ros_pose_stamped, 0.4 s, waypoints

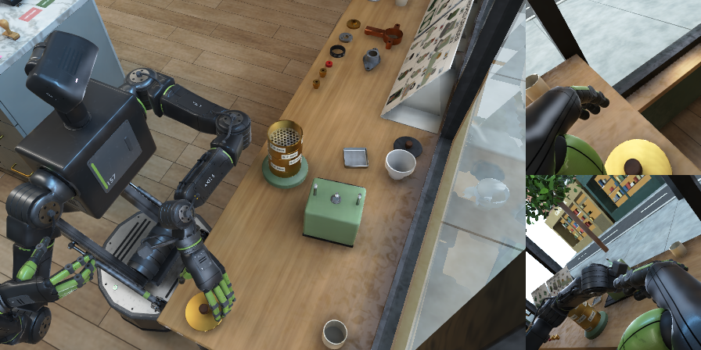R 228 -286 290, -6 99 -13, 100 7 7, 96, tips 15 -12 123, 21 106 124, 4 106 125, -13 107 122, -28 104 102. L 471 -205 96, -3 -31 -95, -97 25 -6, 96, tips 15 20 118, 21 -114 119, 4 -115 121, -13 -115 117, -29 -112 97. Base. Camera 798 -412 1085, -30 49 -82, 89 46 -5
right_pose: {position: {x: 0.2285, y: -0.2858, z: 0.2897}, orientation: {x: -0.497, y: -0.564, z: -0.468, w: 0.465}}
right_gripper: {position: 0.0960}
right_thumb: {thumb_x: 0.0149, thumb_y: -0.0121, thumb_z: 0.1230}
right_index: {index_x: 0.0211, index_y: 0.1057, index_z: 0.1242}
right_middle: {middle_x: 0.0040, middle_y: 0.1063, middle_z: 0.1253}
right_ring: {ring_x: -0.0125, ring_y: 0.1067, ring_z: 0.1216}
right_little: {little_x: -0.0281, little_y: 0.1044, little_z: 0.1022}
left_pose: {position: {x: 0.4713, y: -0.2049, z: 0.0961}, orientation: {x: 0.600, y: -0.784, z: 0.118, w: 0.108}}
left_gripper: {position: 0.0960}
left_thumb: {thumb_x: 0.0150, thumb_y: 0.0202, thumb_z: 0.1184}
left_index: {index_x: 0.0211, index_y: -0.1137, index_z: 0.1192}
left_middle: {middle_x: 0.0040, middle_y: -0.1148, middle_z: 0.1206}
left_ring: {ring_x: -0.0126, ring_y: -0.1146, ring_z: 0.1171}
left_little: {little_x: -0.0286, little_y: -0.1118, little_z: 0.0970}
base: {forward: 0.0000, left: 0.0000, turn_left: 0.000}

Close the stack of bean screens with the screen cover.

right_pose: {position: {x: 0.2283, y: -0.2858, z: 0.2897}, orientation: {x: -0.497, y: -0.564, z: -0.468, w: 0.465}}
right_thumb: {thumb_x: 0.0149, thumb_y: -0.0120, thumb_z: 0.1231}
right_index: {index_x: 0.0211, index_y: 0.1056, index_z: 0.1242}
right_ring: {ring_x: -0.0126, ring_y: 0.1067, ring_z: 0.1216}
left_pose: {position: {x: 0.4717, y: -0.2079, z: 0.0692}, orientation: {x: 0.601, y: -0.783, z: 0.120, w: 0.108}}
left_thumb: {thumb_x: 0.0148, thumb_y: 0.0205, thumb_z: 0.1187}
left_index: {index_x: 0.0213, index_y: -0.1145, index_z: 0.1191}
left_middle: {middle_x: 0.0039, middle_y: -0.1155, middle_z: 0.1200}
left_ring: {ring_x: -0.0122, ring_y: -0.1149, ring_z: 0.1166}
left_little: {little_x: -0.0285, little_y: -0.1119, little_z: 0.0972}
